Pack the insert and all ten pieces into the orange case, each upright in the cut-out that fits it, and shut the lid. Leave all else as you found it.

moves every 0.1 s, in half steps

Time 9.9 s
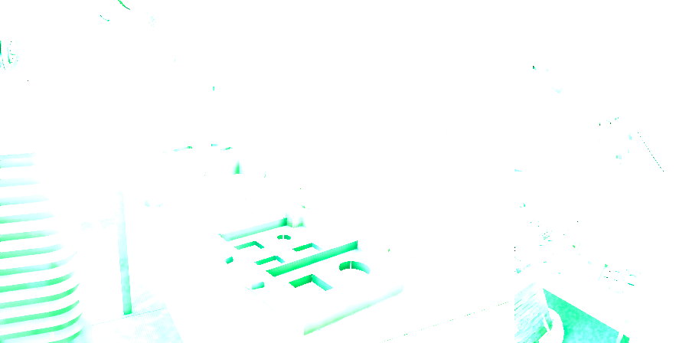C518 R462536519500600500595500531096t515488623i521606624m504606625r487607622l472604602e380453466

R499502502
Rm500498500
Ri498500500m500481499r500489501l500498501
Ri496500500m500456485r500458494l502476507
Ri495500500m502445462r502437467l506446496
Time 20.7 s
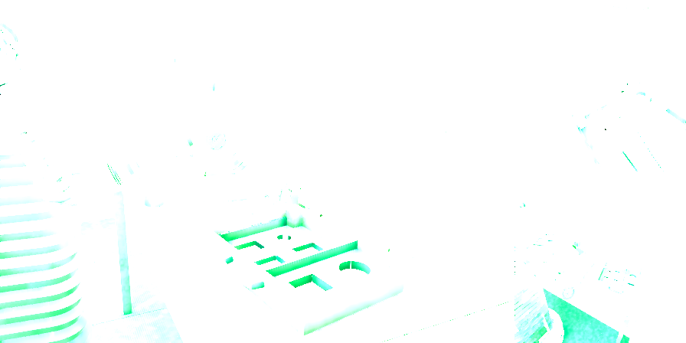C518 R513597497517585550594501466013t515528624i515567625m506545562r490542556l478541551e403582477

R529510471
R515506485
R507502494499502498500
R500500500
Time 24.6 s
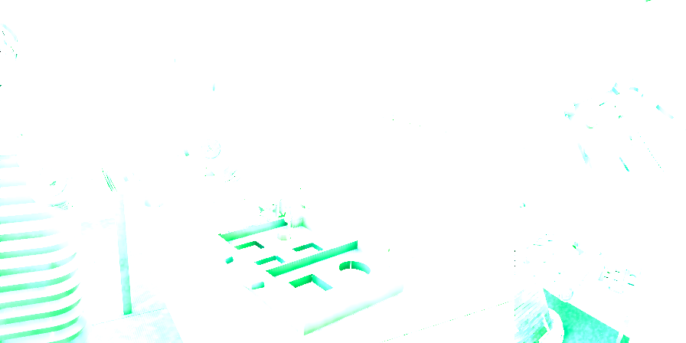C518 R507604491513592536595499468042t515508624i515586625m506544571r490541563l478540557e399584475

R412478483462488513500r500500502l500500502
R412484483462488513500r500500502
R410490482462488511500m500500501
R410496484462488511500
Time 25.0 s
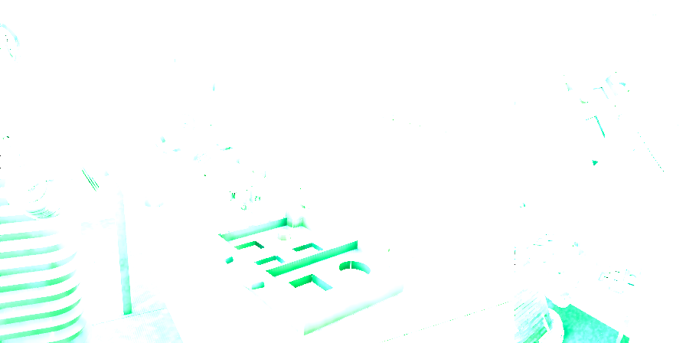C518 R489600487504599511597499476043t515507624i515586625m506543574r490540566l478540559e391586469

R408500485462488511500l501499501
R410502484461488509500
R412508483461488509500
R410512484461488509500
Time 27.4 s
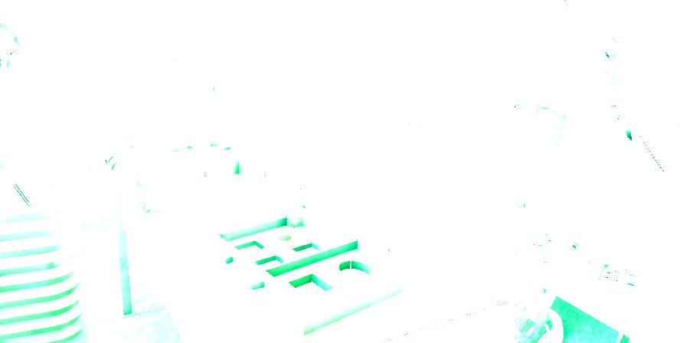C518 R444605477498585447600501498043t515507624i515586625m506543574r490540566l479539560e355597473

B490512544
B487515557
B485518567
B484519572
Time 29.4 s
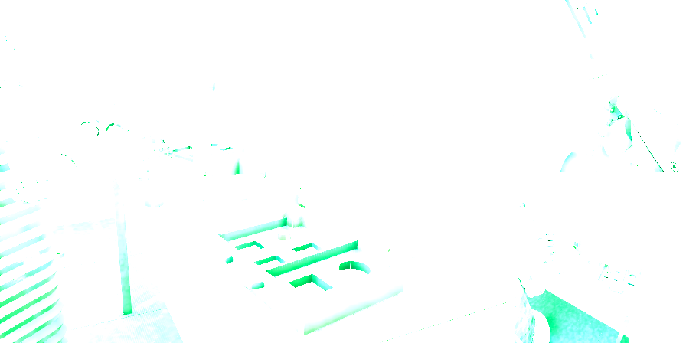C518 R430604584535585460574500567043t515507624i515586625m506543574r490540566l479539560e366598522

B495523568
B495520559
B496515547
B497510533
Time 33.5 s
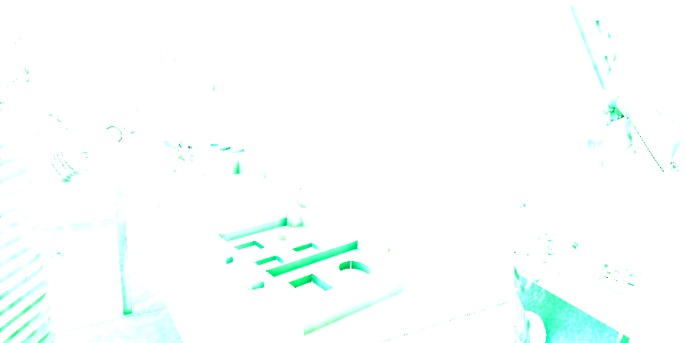C518 R438619623543585469559500581029t515515624i515575625m506543574r490540566l479539559e381591543

Rt501516498i502483497l501500497
Rm500500497r500500497
R496490501t501519496i501483496m500500497r500500497l501501497
R492470502500498500500m500500497
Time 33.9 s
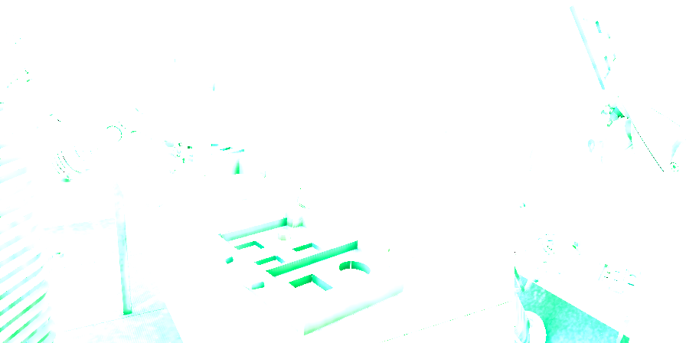C518 R438618623543585469559500581027t515516624i515574625m506543570r490540562l479539555e381591543

R477452507500490500500m500500497r500500497l500500498
R455444511500476500500t501518497m500500497r500500497l500500498
R435448514500468500500
R424452518500462500500i503482496m500500497r500501497l500501498
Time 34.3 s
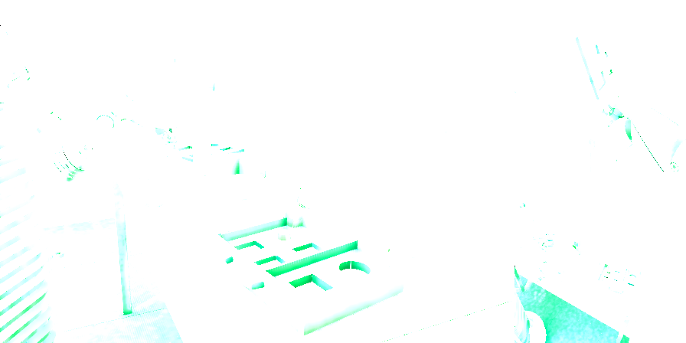C518 R428607626548585477544500590027t515516624i514574625m506543566r490540559l479540553e383589541

R421458521500462500500
R421462521498462501500
R421464521498462501500m500501498r499501499l500501499
R419464521500462500500
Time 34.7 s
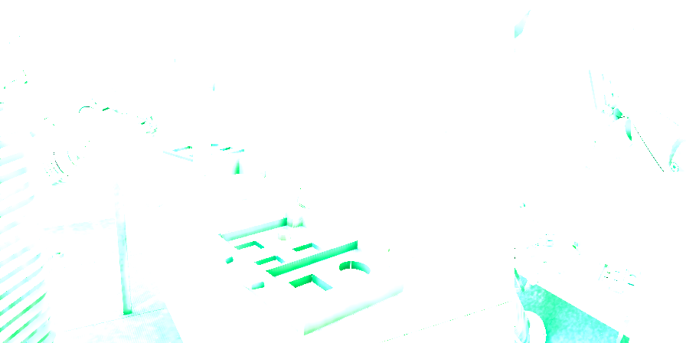C518 R413599630552585490518501598028t515516624i515574625m506544564r490541557l478541551e376593542

R423468520500464500500
R430472518500468500500m500501499r500501499
R442476516501474502500
R454480513499480502500
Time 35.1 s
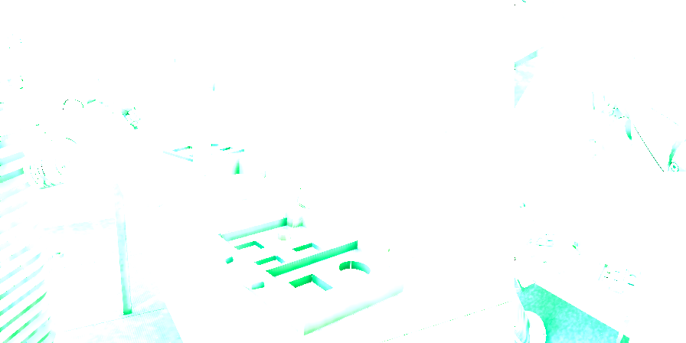C518 R400593634553585501498500600028t515516624i515574625m506545562r490542556l478541551e364600549

R467488509498486501500
R483496505
hold
hold
hold
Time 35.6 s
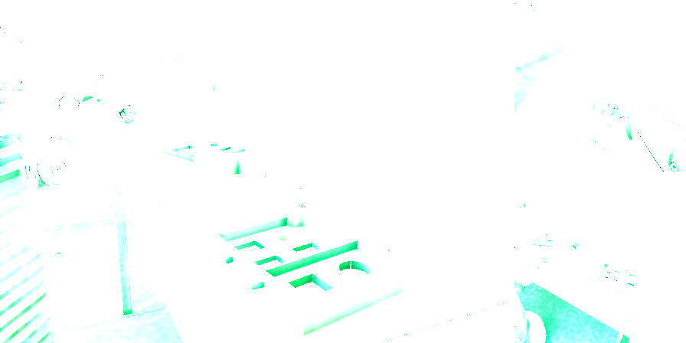C518 R397592635553585503493501600028t515516624i515574625m506545562r490542556l478541551e359601553

B499499500
B496496499
B491492498
B486487497
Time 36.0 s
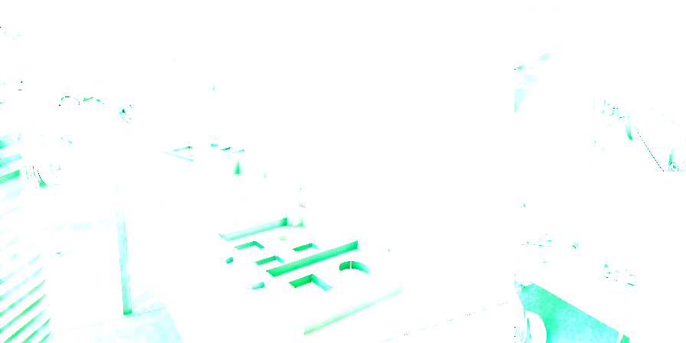C518 R398592633553585502494501600028t515516624i515574625m506545562r490542556l478541551e360601551

B480482496
B476478496
B473476495
B471474494
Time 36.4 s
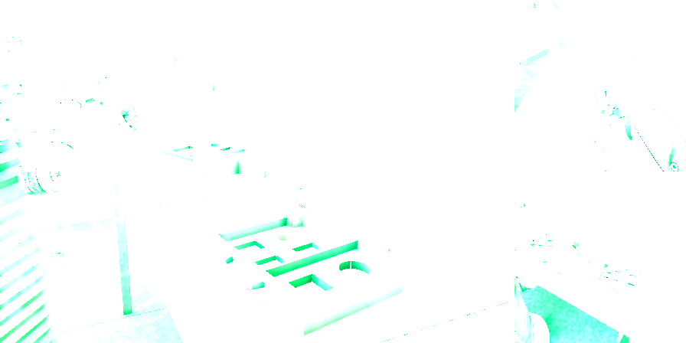C518 R403592622553585502495501600028t515516624i515574625m506545562r490542556l478541551e364602540

B468471492
B466469492
B465468492
B464468493
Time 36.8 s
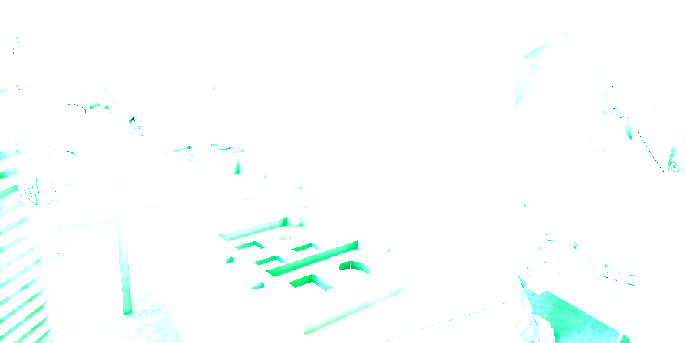C518 R414592600553585501497501600028t515516624i515574625m506545562r490542556l478541551e373601520

B464468493
B464468493
B465468492
B468471493
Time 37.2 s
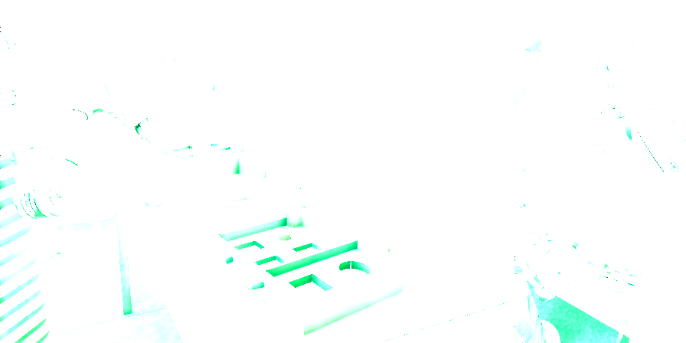C518 R424592579553585500499501600028t515516624i515574625m506545562r490542556l478541551e380601500

B471474494
R497500503500500500500 B474476494
R497500503 B478480495
R499502502 B482483496
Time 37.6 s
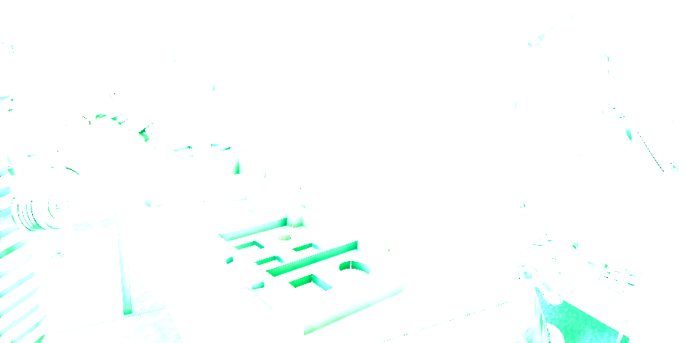C518 R431592563553585499501501600028t515516624i515574625m506545562r490542556l478541551e386601485

B486487497
B491492498
B496497499
B497497499
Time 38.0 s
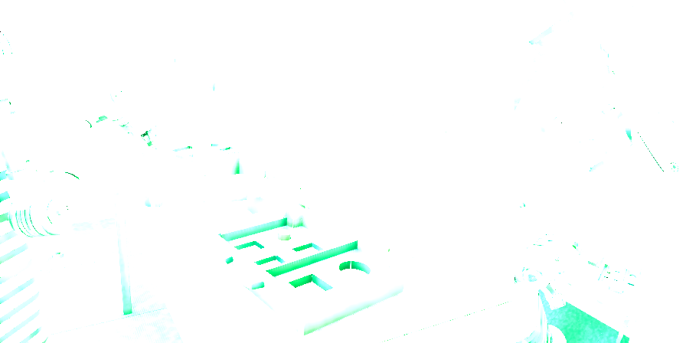C518 R433592557553585499502501600028t515516624i515574625m506545562r490542556l478541551e388601479

B495495499
B491490498
Rt502518497r500501500 B487485497
B482481496
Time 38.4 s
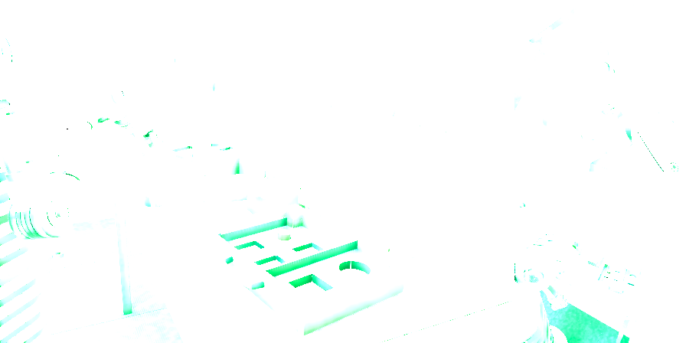C518 R435592553553585498502501600028t515516624i515574625m506545562r490543556l478541551e390601475

B479477495
B476474494
B473471494
B471468493
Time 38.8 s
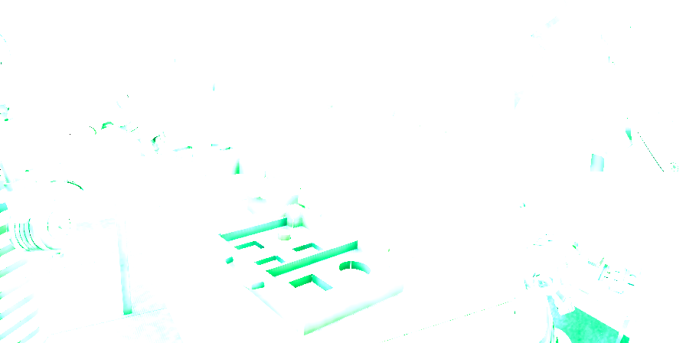C518 R443592538553585497504501600028t516516624i515574625m506545562r490543556l478541551e396601460

B469466493
B468465492
B467465492
B468465492
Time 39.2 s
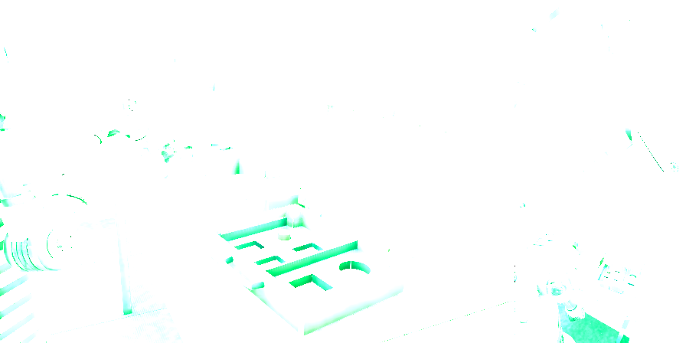C518 R453592518553585496506501600028t516516624i515574625m506545562r490543556l478541551e404601441

B468466493
B470467493
B472469493
B474471493
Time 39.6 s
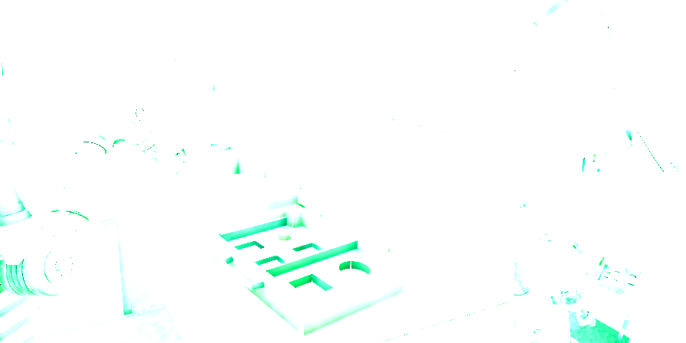C518 R461592498553585495508501600028t516516624i515574625m506545562r490543556l478541551e412601423

B476474494
B479478495
B483482496
B487486497
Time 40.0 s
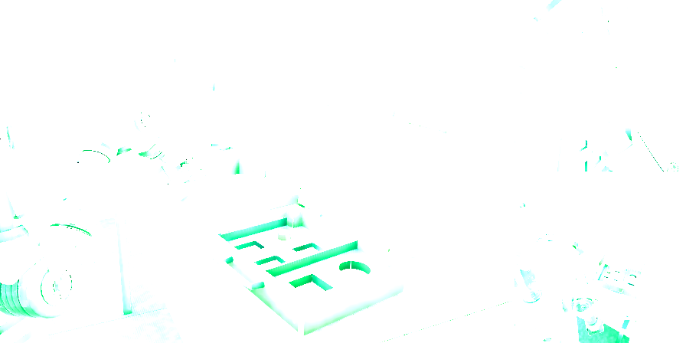C518 R467592485553585494510501600028t516516624i515574625m506545562r490543556l478541551e416601410

B492490498
B496495499
hold
hold
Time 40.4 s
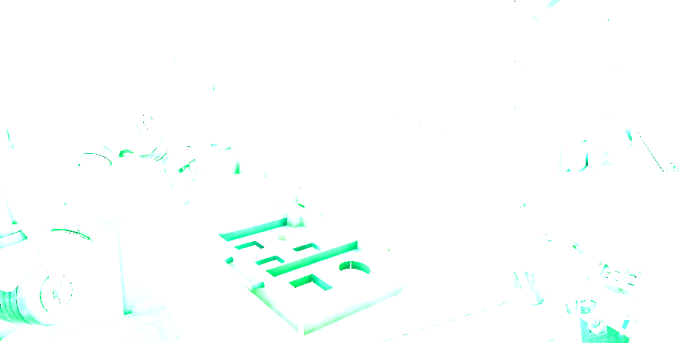C518 R469592480553585494510501599028t516516624i515574625m506545562r490543556l478541551e417601406

hold
hold
R502502501
R523502508500494500500
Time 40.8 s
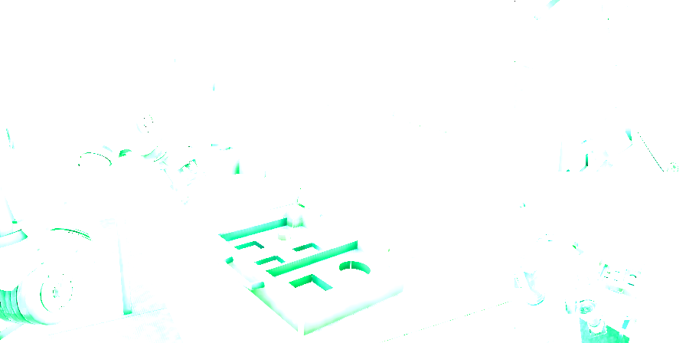C518 R469592481553585494510501599028t516516624i515574625m506545562r490543556l478541551e418601406

R548500514500486500500
R563502515500482500500
R563502515500480500500
R561502518500480500500
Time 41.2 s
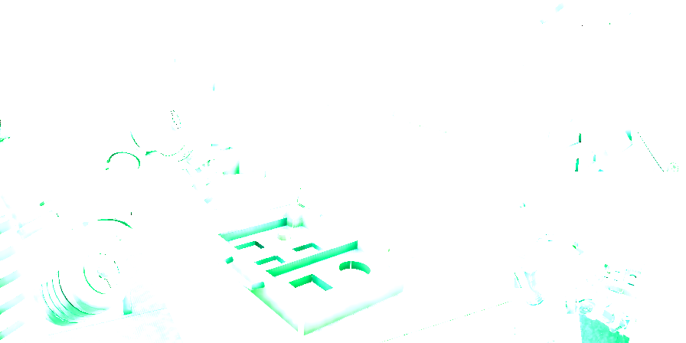C518 R480592483553585500499501600028t516516624i515574625m506545562r490543556l478541551e444587391

R568502520500476500500
R581502523502472501500
R596502525502468501500
R606502522500468500500
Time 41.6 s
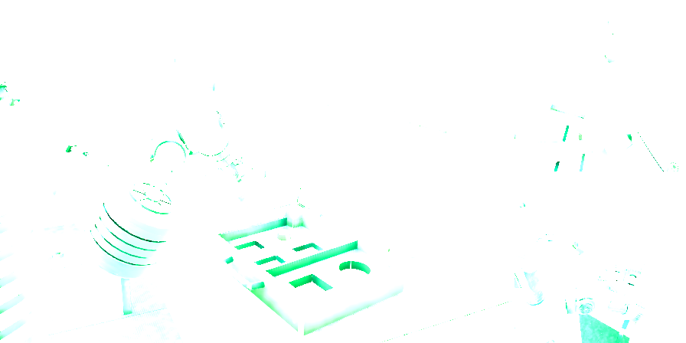C518 R494592487552585508484501599028t516516624i515574625m506545562r490543556l478541551e464560382

R613504518500466500500
R614508505502466499500
R607514488502466499500
R588522465502468499500
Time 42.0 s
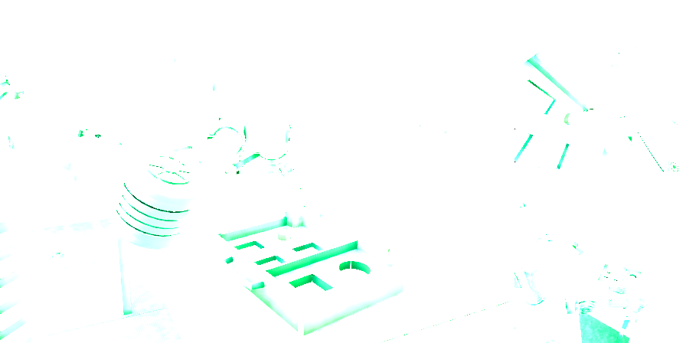C518 R519594489548585521459501591028t516516624i515574625m506545562r490543556l478541551e469556388

R563524451502472499500
R538520452501480498500
R519514463500486500500
R507508479
